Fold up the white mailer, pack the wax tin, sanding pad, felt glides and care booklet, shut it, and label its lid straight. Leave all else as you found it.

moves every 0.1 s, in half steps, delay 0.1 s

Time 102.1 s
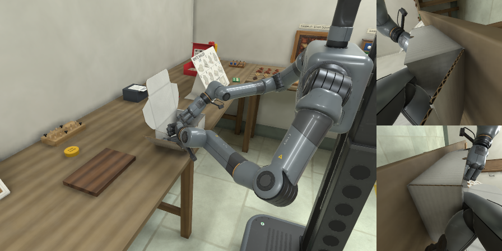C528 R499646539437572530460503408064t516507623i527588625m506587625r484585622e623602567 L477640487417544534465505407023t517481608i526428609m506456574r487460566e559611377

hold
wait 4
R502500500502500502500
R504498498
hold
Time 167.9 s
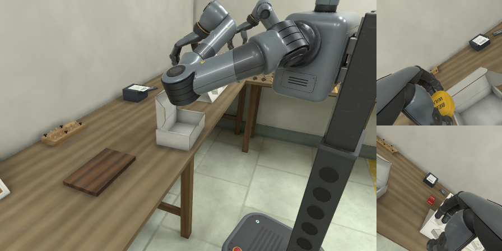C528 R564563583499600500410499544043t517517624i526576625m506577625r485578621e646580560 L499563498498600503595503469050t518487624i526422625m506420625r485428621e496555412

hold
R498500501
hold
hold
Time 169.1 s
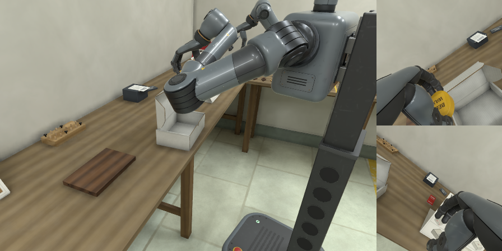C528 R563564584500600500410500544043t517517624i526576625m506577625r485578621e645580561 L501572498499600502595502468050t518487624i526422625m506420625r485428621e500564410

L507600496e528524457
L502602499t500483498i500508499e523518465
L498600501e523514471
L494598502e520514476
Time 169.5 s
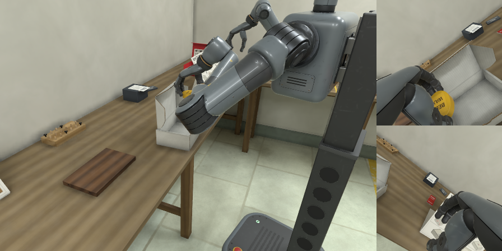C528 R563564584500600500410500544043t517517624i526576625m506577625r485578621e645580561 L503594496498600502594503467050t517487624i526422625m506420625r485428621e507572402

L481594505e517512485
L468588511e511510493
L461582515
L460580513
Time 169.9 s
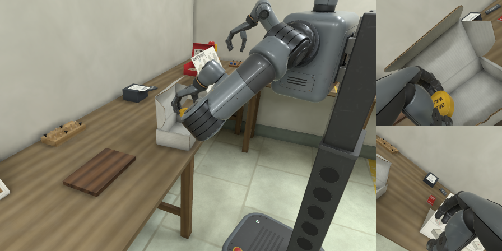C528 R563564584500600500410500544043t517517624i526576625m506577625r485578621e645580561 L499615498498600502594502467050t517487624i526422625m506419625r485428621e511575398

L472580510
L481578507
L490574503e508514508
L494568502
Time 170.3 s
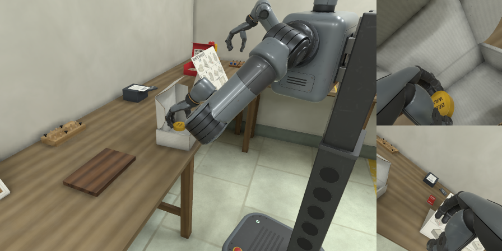C528 R563564584500600500410500544043t517517624i526576625m506577625r485578621e645580561 L492633500498600502594502467050t517487624i526422625m506419625r485428621e513578400

L496552501500500500500
L500536500
L500518500
hold
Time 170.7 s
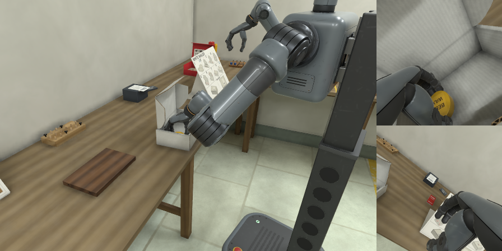C528 R563564584500600500410500544043t517517624i526576625m506577625r485578621e645580561 L491645500498600502594502467050t517487624i526422625m506419625r485428621e515581402

L500498500
hold
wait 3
L499498498
hold
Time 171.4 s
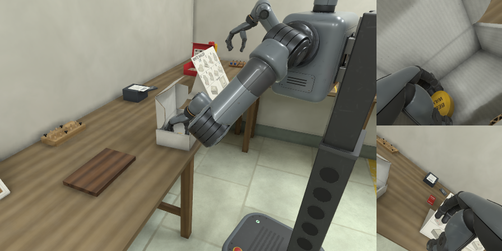C528 R563564584500600500410500544043t517517624i526576625m506577625r485578621e645580561 L491646500498600502594502467050t517487624i526422625m506419625r485428621e515581402

Lt502483498
L500500500
hold
Lt501492499i500504500m500504499
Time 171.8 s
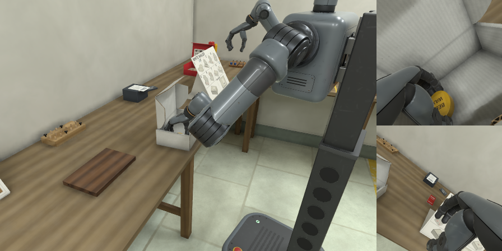C528 R563564584500600500410500544043t517517624i526576625m506577625r485578621e645580561 L491646500498600502594502467050t517487624i526422625m506419625r485428621e515581401

Lt499500500i500501500m500500501
Lt499501500i500499500m500499500r500499500
Lt500501500i500498500m500498500r500498500
Lt500501500i500498500m500498499r500497500
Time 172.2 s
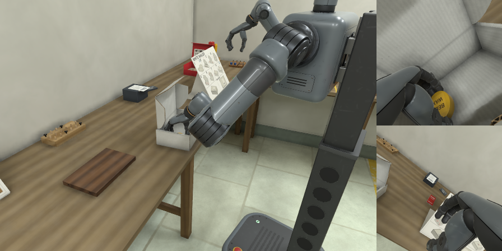C528 R563564584500600500410500544043t517517624i526576625m506577625r485578621e645580561 L491646500498600502594502467053t516489624i526421625m506418626r485428621e515581401

Lt500502500i500497500m500497500r500496500
Lt500507500i501491500m500492500r499487500
Lt500508500i501490500r499485500
Lt500506500
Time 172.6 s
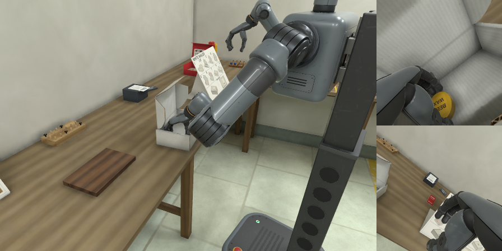C528 R563564584500600500410500544043t517517624i526576625m506577625r485578621e645580561 L491646500498600502594502467063t516493624i527415625m506413625r484419621e515581401

hold
Lr500498500
hold
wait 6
R510500497e514496498 L500476500i500499500m500499500r500499500
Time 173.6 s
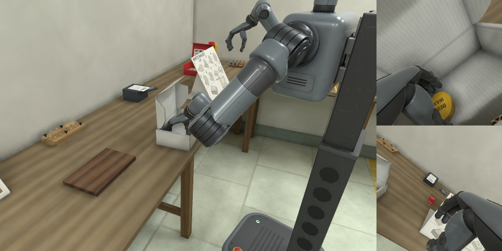C528 R563564584500600500410500544043t517517624i526576625m506577625r485578621e645580561 L491646500498600502594502467072t516498624i528410625m506410625r484410621e515581401

R517498493e524494497 L500450500
R513498494e518496499 L500420500
R506500498500502500500 L504402499r500499500
L513400496e481476493
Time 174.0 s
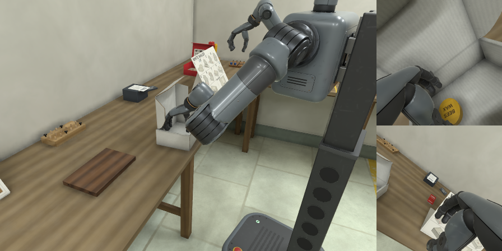C528 R565564584500600500410500544043t517517624i526576625m506577625r485578621e648580560 L491633500498600503594503467073t516498624i528409625m506409625r483409621e513578400

L526410489e485478490
L533424470500496500500e494482479
L530438450500492500500
L501450429500488500500
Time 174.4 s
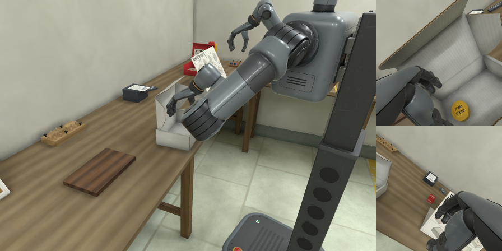C528 R565564584500600500411500545043t517517624i526576625m506577625r485578621e649580561 L497614496498600503595503469073t516498624i528409625m506409625r483409621e510574397

L472460414500486500500
L460462407499484498500
L459462410499484498500e539468423
L463462419498484501500e594562451
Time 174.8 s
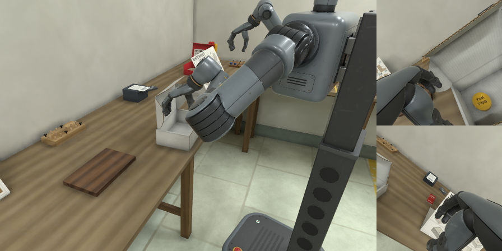C528 R565564584500600500411500545043t517517624i526576625m506577625r485578621e649580560 L492605477498600503598502479073t516498624i528409625m506409625r483408621e513564381

L464464423499484502500e642636496
L462468415498482501500e658648539
L460468409496482501500e643624575
L457468406496482501500e608590593
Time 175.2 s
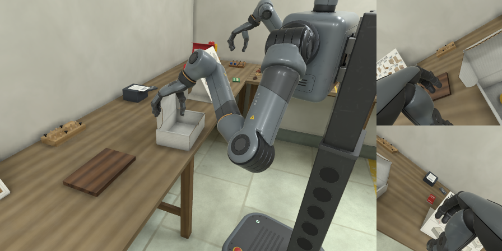C528 R565564584500600500411500545043t517517624i526576625m506577625r485578621e648580561 L484596459498600503600502491073t516498624i528409625m506409625r483408621e540585379

L457466406498482501500e564556582
L459466405498480499500e522526550
L459464405498480499500e493506519
L457464406498482501500e477496500
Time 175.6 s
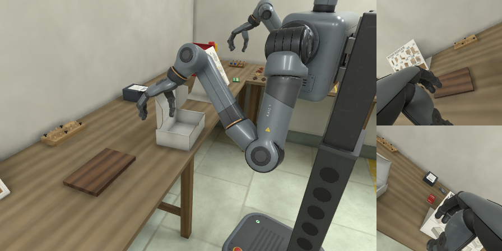C528 R565564584500600500411500545043t517517624i526576625m506577625r485578621e649579561 L475588438498600502600502504073t516498624i528409625m506409625r483408621e555598394

L458462408498484501500
L458460408498482501500
L458460408498482501500
L458462408498482501500
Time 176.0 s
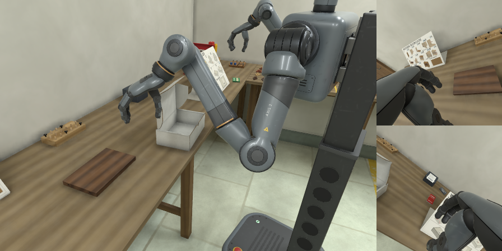C528 R565564584500600500411500545043t517517624i526576625m506577625r485578621e648580561 L466580418498600502598502517073t516498624i528409625m506409625r483408621e548597393

L458462408498482501500
L460460407500482500500
L460460407501482502500
L460460407499482502500e463466473
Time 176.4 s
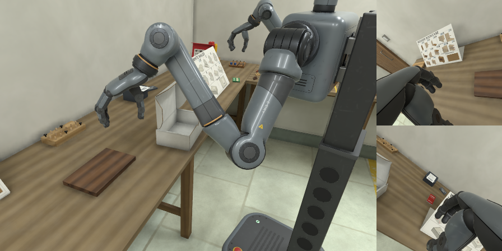C528 R565564584500600500411500545043t517517624i526576625m506577625r485578621e648580561 L457571397498600502595502530073t516498624i528409625m506409625r483408621e539592391

L458460408498482501500
L468470428498486501500
L487486466
hold
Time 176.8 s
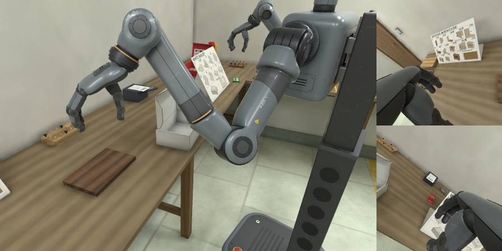C528 R565564583500600500411500545043t517517624i526576625m506577625r485578621e649579560 L450564380498600501591502541073t516498624i528409625m506409625r483408621e531585386

hold
L501500502
B502500495
B510500482
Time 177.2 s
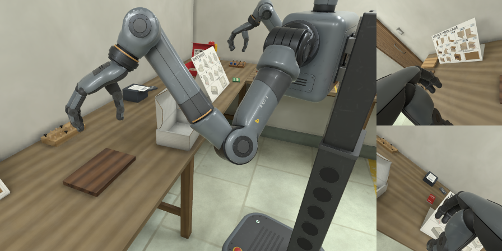C528 R565564584500600500411500545043t517517624i526576625m506577625r485578621e649579560 L450564380497600501591502541073t516498624i528409625m506409625r483408621e531585385

L499502502 B520499463
R498504509 L495502512 B528499448
B531498442
R500504506 L497498510 B531499445
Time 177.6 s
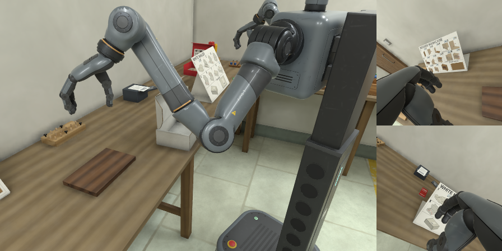C528 R575564595500600500417500556043t517517624i526576625m506577625r485578621e654579561 L435564407497600501596502529073t516498624i528409625m506409625r483408621e519585399

B526499453
L504498491 B518499469
R502496492 B508500485
R499496494 L503500489
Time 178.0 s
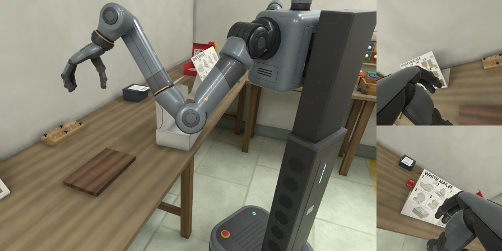C528 R586564606500600499424500566043t517517624i526576625m506577625r485578621e661580562 L423564438497600501599502517073t516498624i528409625m506409625r483408621e503585421

B500500500
B501500496
B503500492
B504500490
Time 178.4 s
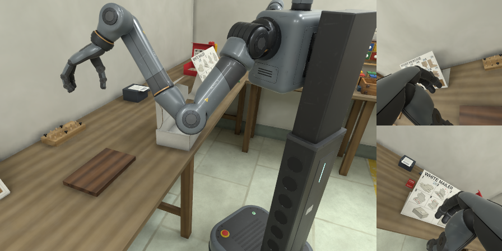C528 R586564605500600500425500566043t517517624i526576625m506577625r485578621e660579562 L423564437497600501599502516073t516498624i528409625m506409625r483408621e503585422

B505500489
B506500489
B506500488
B507500487
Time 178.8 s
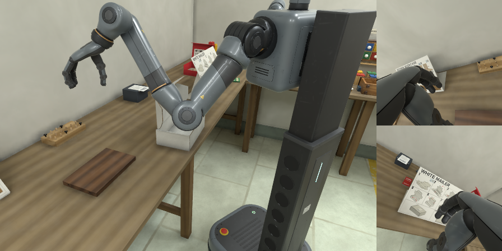C528 R589564608500600500427500568043t517517624i526576625m506577625r485578621e662579562 L421564446497600501599503513073t516498624i528409625m506409625r483408621e500585427

B507500486
B508500485
B508500484
B509500484
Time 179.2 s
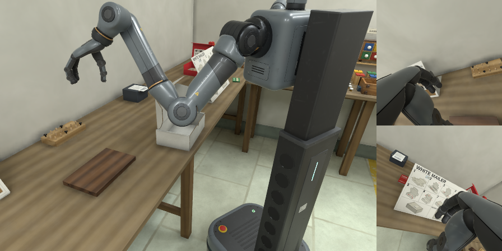C528 R593564611500600500430500572043t517517624i526576625m506577625r485578621e664579562 L418564456497600501600502509073t516498624i528409625m506409625r483408621e497585433

B509500483
B509500483
B509500482
B509500483
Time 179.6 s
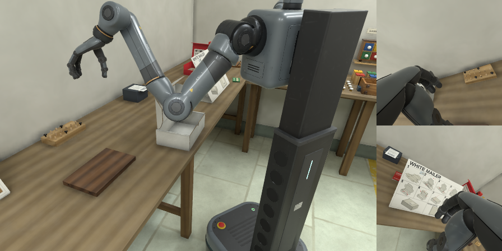C528 R598564614500600500434500575043t517517624i526576625m506577625r485578621e667579562 L415564469497600502600502504073t516498624i528409625m506409625r483408621e493585442

B509500483
B509500483
B509500483
B509500484
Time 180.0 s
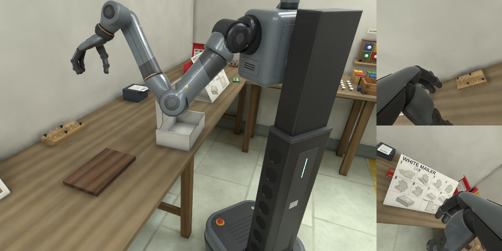C528 R604564617500600500438500578043t517517624i526576625m506577625r485578621e669579561 L413564482498600502600502498073t516498624i528409625m506409625r483408621e490585451

B508500485
B507500486
B507500487
B507500488
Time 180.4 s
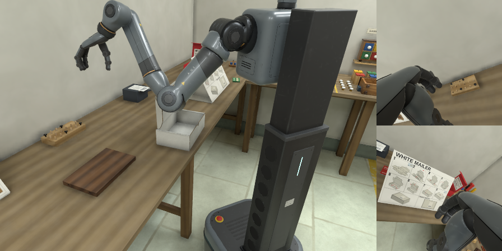C528 R608564620500600500441500581043t517517624i526576625m506577625r485578621e671579561 L412564492498600502600502494073t516498624i528409625m506409625r483408621e487585459

B506500490
B505500491
B504500493
B503500494
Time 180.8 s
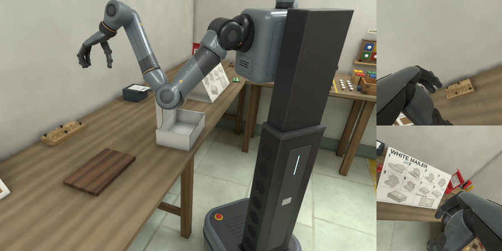C528 R611564622500600500444500583043t517517624i526576625m506577625r485578621e673579561 L412564500498600502600502491073t516498624i528409625m506409625r483408621e485585465

B502500496
B501500497
hold
hold
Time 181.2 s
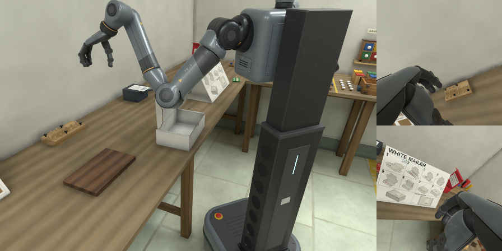C528 R613564622500600500445500584043t517517624i526576625m506577625r485578621e674579560 L411564504498600502599502490073t516498624i528409625m506409625r483408621e484585467

B501500499
hold
B501500498
B501500497
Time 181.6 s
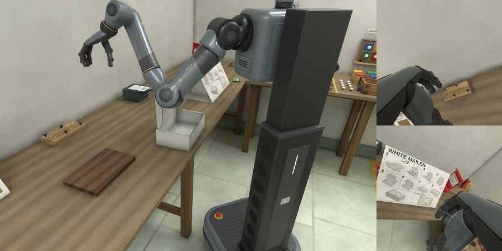C528 R613564622500600500445500584043t517517624i526576625m506577625r485578621e674579560 L411564504498600502599502489073t516498624i528409625m506409625r483408621e484585468

B502500496
B503500495
B503500494
B503500494
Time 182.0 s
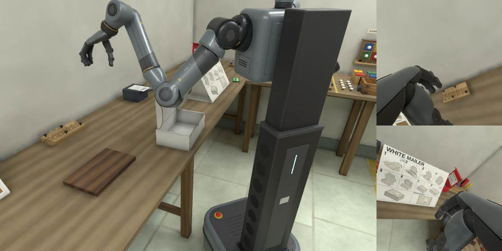C528 R615564623500600500446500584043t517517624i526576625m506577625r485578621e674579560 L411564507498600502599503488073t516498624i528409625m506409625r483408621e484585470

B503500494
B503500494
B504500493
B504500492
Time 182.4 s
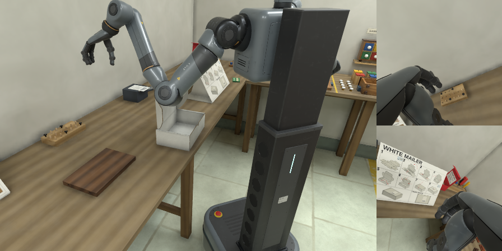C528 R617564624500600500448500585043t517517624i526576625m506577625r485578621e675579560 L411564512498600502599502486073t516498624i528409625m506409625r483408621e483585473

B504500492
B504500492
B505500492
B505500491
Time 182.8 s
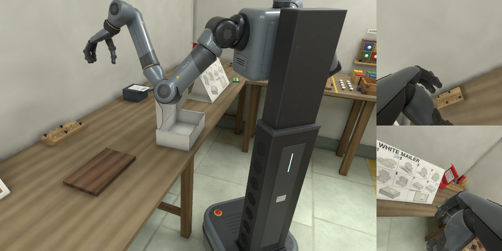C528 R619564625500600500450500587043t517517624i526576625m506577625r485578621e676579560 L411564518498600502599502484073t516498624i528409625m506409625r483408621e482585477

B505500491
B504500491
B504500491
B505500491
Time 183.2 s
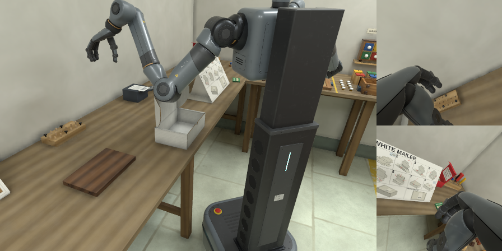C528 R622564626500600500452500588043t517517624i526576625m506577625r485578621e677579559 L412564525498600502598502481073t516498624i528409625m506409625r483408621e481585482

B505500491
B505500492
B505500492
B504500492
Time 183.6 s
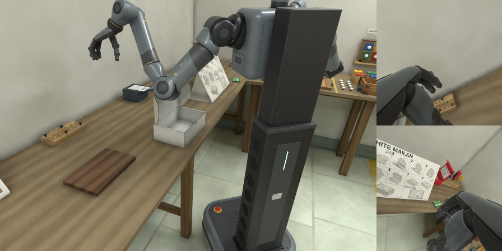C528 R625564627500600500455500589043t517517624i526576625m506577625r485578621e679579559 L412564531498600502598502479073t516498624i528409625m506409625r483408621e480585487

B504500492
L501498498 B504500492
B504500492
B503500493
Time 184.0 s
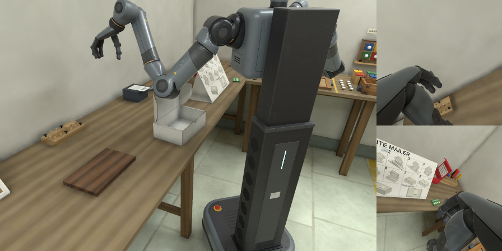C528 R628564627500600500457500590043t517517624i526576625m506577625r485578621e680579558 L412564537498600502597503476073t516498624i528409625m506409625r483408621e480585491

B503500494
B503500494
B503500495
B503500495
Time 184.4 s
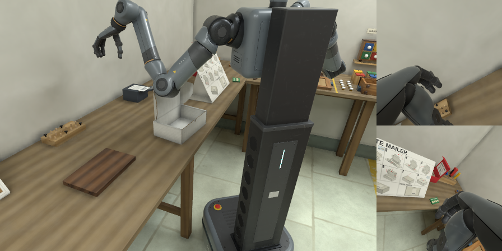C528 R630564628500600500459500591043t517517624i526576625m506577625r485578621e681579558 L413564542498600502597503474073t516498624i528409625m506409625r483408621e479585495

B502500496
B502500496
hold
B501500498
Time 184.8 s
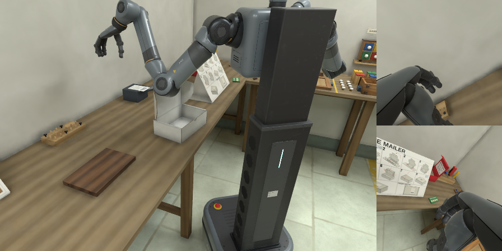C528 R632564628500600500460500592043t517517624i526576625m506577625r485578621e681579558 L413564545498600502596502473073t516498624i528409625m506409625r483408621e479585497

hold
hold
B500500499
B501500497
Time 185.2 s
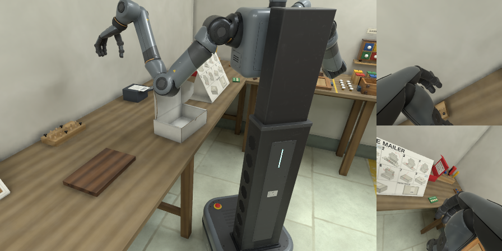C528 R632564628500600500460500592043t517517624i526576625m506577625r485578621e681579557 L413564546498600502596502473073t516498624i528409625m506409625r483408621e479585498

B501500495
B501500492
B500500489
B500500487
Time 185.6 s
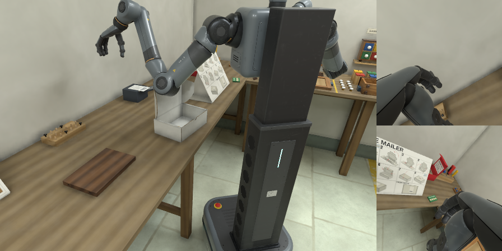C528 R634564628500600500461500592043t517517624i526576625m506577625r485578621e682579557 L414564548498600502596502472073t516498624i528409625m506409625r483408621e479585499

B501500485
L500500500 B502500484
B501500484
B501500484
